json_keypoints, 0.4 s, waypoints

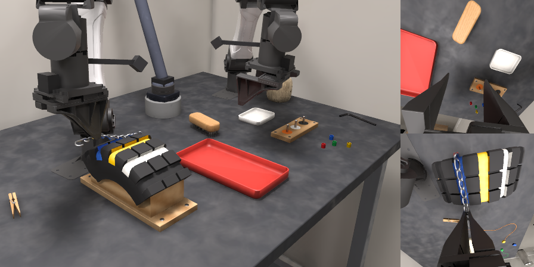R 185 -405 932, 5 -10 -99, 100 -8 6, 6. L 270 -9 910, -6 3 -100, -4 100 3, 75. Camera 717 -854 1238, -52 75 -41, 82 58 2
{"right": {"points": [179.4, -392.4, 1051.5, 172.5, -403.5, 931.5, 198.5, -405.5, 933.0]}, "left": {"points": [277.3, -12.5, 1030.2, 268.4, 38.6, 912.0, 272.3, -56.3, 908.9]}}

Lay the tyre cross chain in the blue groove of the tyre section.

{"right": {"points": [187.2, -412.3, 1021.8, 174.8, -413.1, 902.0, 195.9, -415.0, 901.7]}, "left": {"points": [277.3, -12.5, 1030.2, 268.4, 38.5, 912.0, 272.2, -56.4, 908.9]}}
